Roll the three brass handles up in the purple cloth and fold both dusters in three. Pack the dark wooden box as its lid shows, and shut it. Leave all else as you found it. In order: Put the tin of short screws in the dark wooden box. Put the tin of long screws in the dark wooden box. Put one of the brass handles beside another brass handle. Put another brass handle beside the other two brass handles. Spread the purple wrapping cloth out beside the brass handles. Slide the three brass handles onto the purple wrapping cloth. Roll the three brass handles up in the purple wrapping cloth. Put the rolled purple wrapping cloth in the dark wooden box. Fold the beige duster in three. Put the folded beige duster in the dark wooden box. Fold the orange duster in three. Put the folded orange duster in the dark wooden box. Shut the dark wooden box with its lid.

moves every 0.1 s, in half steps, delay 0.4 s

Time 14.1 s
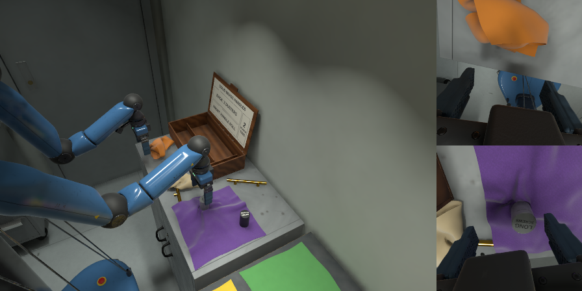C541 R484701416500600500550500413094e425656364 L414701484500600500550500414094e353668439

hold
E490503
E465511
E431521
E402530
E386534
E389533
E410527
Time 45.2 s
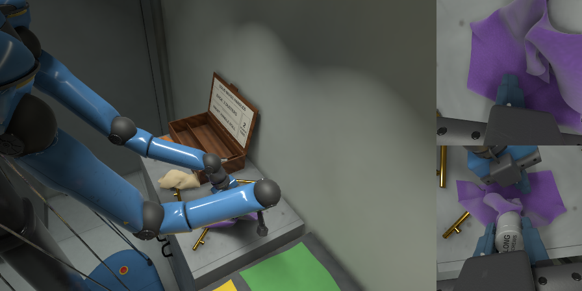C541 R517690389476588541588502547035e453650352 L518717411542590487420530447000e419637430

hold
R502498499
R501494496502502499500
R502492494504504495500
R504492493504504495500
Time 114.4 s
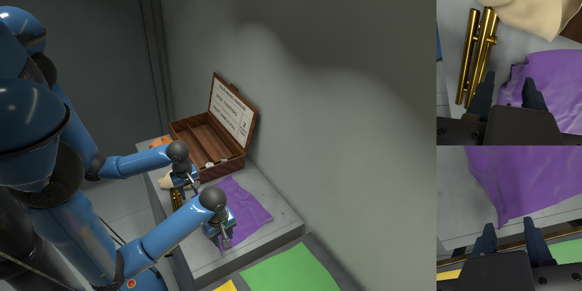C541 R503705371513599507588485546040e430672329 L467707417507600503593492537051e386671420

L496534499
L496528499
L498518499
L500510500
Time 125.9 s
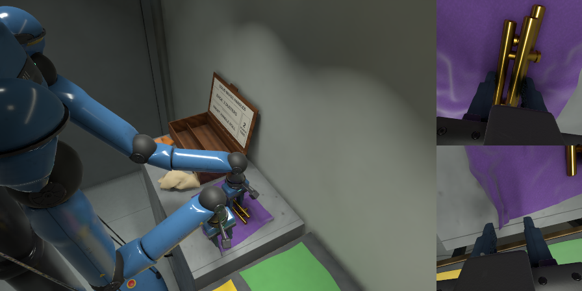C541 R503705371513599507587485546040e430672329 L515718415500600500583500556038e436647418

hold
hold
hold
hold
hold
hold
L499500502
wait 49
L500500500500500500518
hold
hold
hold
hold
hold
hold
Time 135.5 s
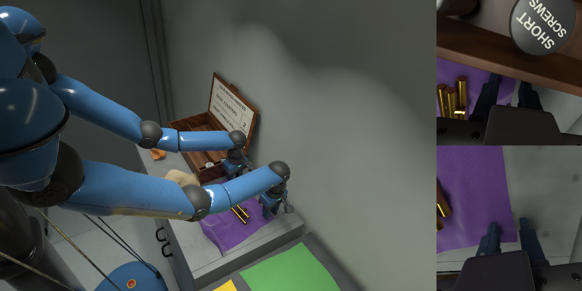C541 R549718404500600499582500557029e482645362 L517718445500600500583500556030e439642432

R500504500 L500504500
R500506500 L498506499
R498508499 L498508499
R498508499500500500495 L498510499500500500495
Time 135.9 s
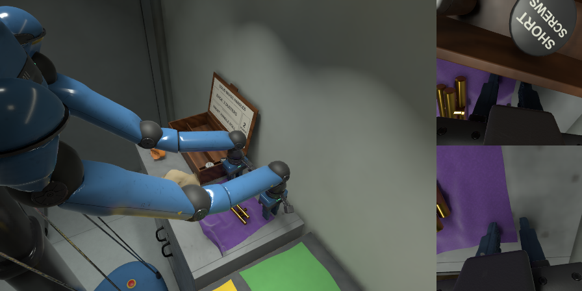C541 R549718404500600500582500557029e482645362 L517718445500600500583500556030e439642432

R498510499 L498512499
L498510499
R497510497500500500505 L498510499499500502505
R498508499500500500514 L498510499
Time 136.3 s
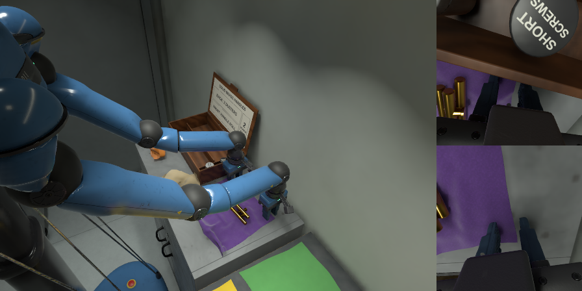C541 R549718404500600500582500557029e483644362 L517719445501600500583500556030e440642432

hold
R500510500500500500496 L498510499501500498494
R497510497 L496508499
R493510494499500502476 L494508498500500500495
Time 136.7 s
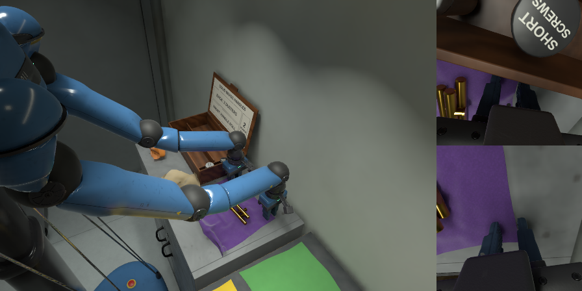C541 R548718404501600500582500557024e482645362 L516719445500600500583500556025e440641432

R493510494 L495508496
R495508494500500500479 L495508496500500500496
R495508496 L493508496
R495510496500500500497 L493508496500500500497
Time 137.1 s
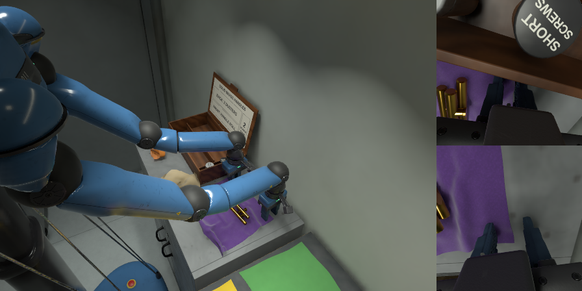C541 R548718404500600500582500557031e482645362 L516719445500600500583500556014e439643432

R493510494 L493508496
R493510494500500500495 L495508496499500502495
L495508496
R497510497
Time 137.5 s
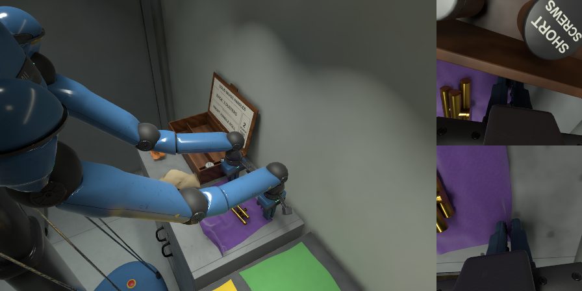C541 R547718403500600500582500557005e480647361 L515719444501600500583499556005e437645431

hold
hold
hold
hold
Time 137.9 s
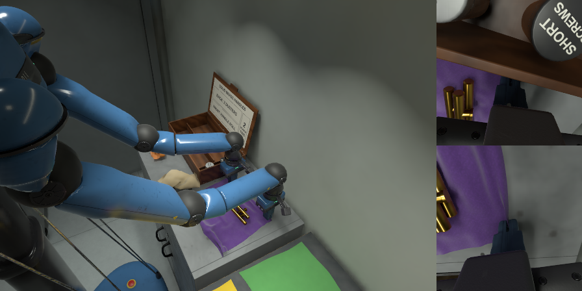C541 R546718402501600500582499557002e479648360 L514719444500600500583500556002e436646431

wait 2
R495496496503500497500 L497496497504500495500
R493480496507500492500 L495482496507500490500
R491468495510500486500 L493474494510500488500
R488466492510500486500 L492474493510500486500
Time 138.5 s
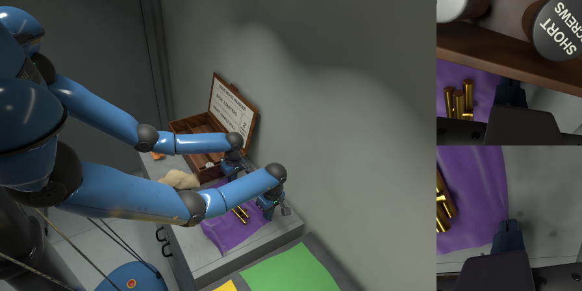C541 R546718402501600500582499557002e479648360 L514719444500600500583500556002e436646431

R486472492508500486500 L490476493511500484500
R486476492511500484500 L487478494511500484500
R484478491511500484500 L486480492511500484500
R482480489511500484500 L486482492511500484500
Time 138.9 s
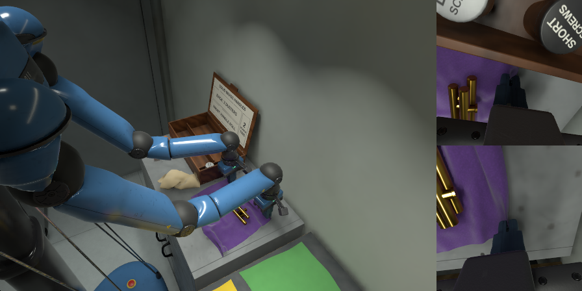C541 R544713401509599507582489556002e471656355 L513714443510599506582489556002e428653428

R479484487511500484500 L486486490511500484500
R477488487511500484500 L484490489511500484500
R477494487511500482500 L484494489513500483500
R479500487511500482500 L484500489513500483500
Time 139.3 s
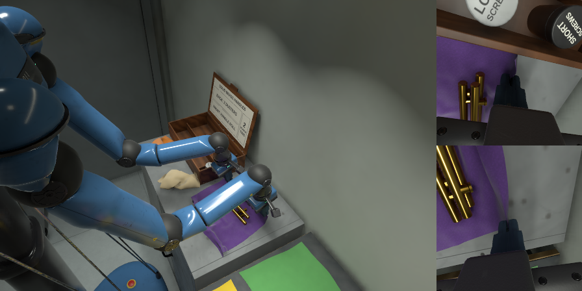C541 R541708399521597514580474555002e461663349 L510709441522597514580474554002e418660425

R479504486511500484500 L482502489511500484500
R479508486513500485500 L482502491511500484500
R477510485513500483500 L484504489511500482500
R477510485511500482500 L484504489511500482500
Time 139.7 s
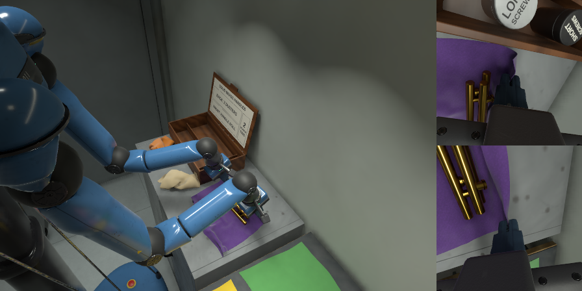C541 R536706396533592522575460552002e450668341 L506708439533591523576459551002e408665422

R479514487511500482500 L484506489511500482500
R479516487511500482500 L484508491511500482500
R481520488514500481500 L484512491514500481500
R482522489513500483500 L486514492511500482500
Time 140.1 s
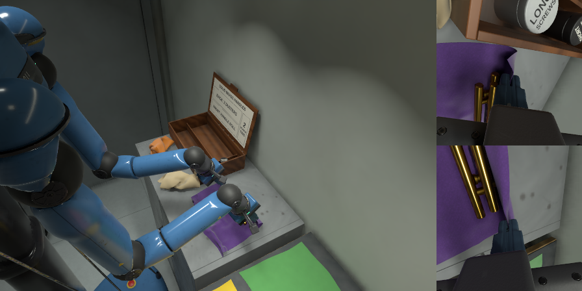C541 R531708393544584530570446548002e438671334 L503709436545584530570446547002e397668420

R488514492507500490500 L491508495507500490500
hold
L500502500
R502500501
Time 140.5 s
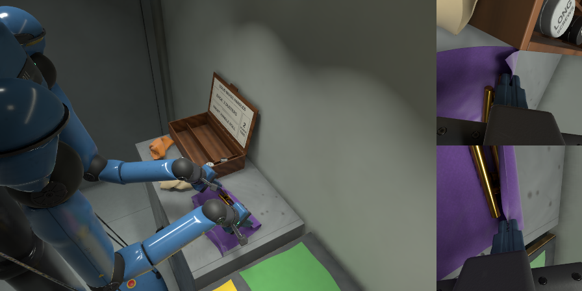C541 R527712390555574538562433542002e426672327 L499711434555574537562433542002e387671420

hold
hold
hold
hold
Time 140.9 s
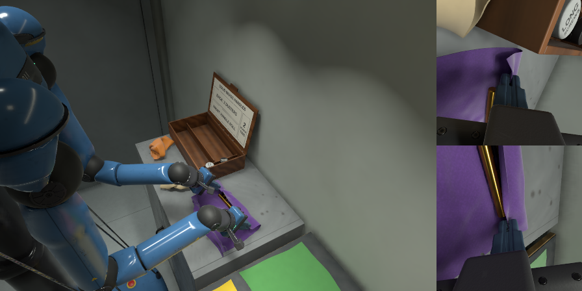C541 R526713390556573538560432542002e425671326 L499712434556573538561432541002e386671420

hold
hold
R493492496 L492494493
R484484489498500501500 L482488489498500501500
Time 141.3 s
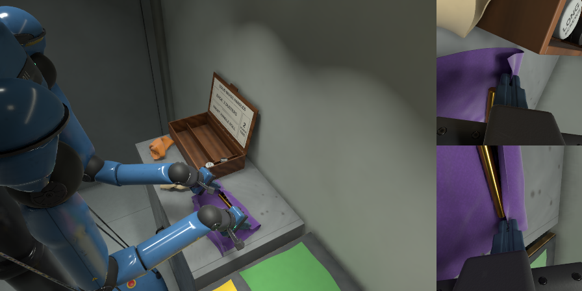C541 R526713390556573538560432541002e425671326 L499712434556573538561432541002e386671420

R481486486497500503500 L479490486497500503500
R479492487499500504500 L479494486499500504500
R481496488499500504500 L481498486499500504500
R482500489 L481502486
R482506489498500501500 L481506486499500502500
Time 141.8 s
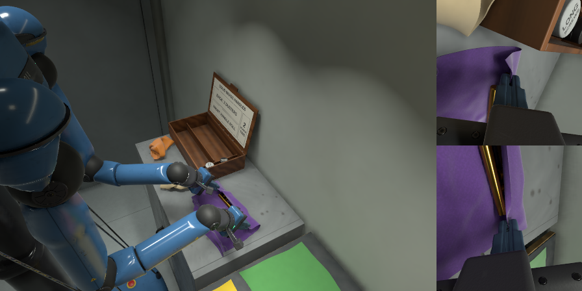C541 R524711389556574537561433542002e423671325 L497710432556574537561433542002e384671420

R484508489498500501500 L482508489498500501500
R490506493 L488504492
hold
hold
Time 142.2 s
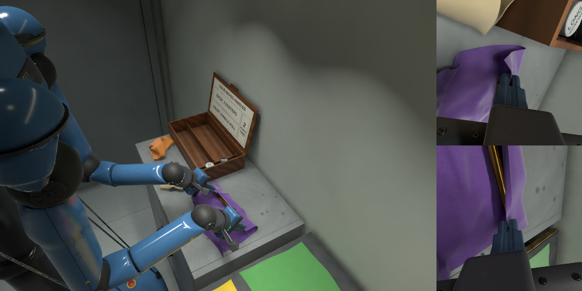C541 R520710386554576537563435543002e420671323 L492710429554576537563435543002e381671420

hold
hold
hold
hold
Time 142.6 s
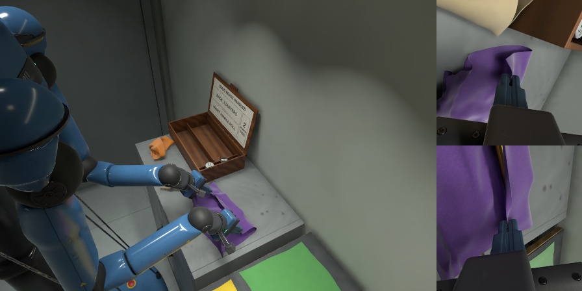C541 R518712385553576536563436543002e419671322 L490711428554576536563435543002e380671420

hold
hold
hold
hold
hold
